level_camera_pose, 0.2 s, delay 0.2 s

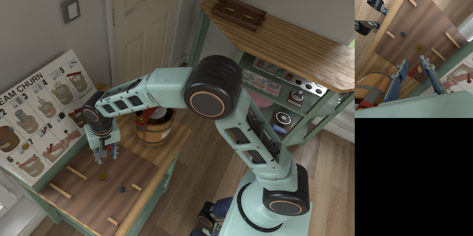R -131 805 422, 0 100 0, -89 1 -45, 41. Base. Camera 1749, 12 78 61, 99 -16 0
R467701355500600500411501455041 B500500500

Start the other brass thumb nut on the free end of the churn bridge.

R462716349500600500465500406041
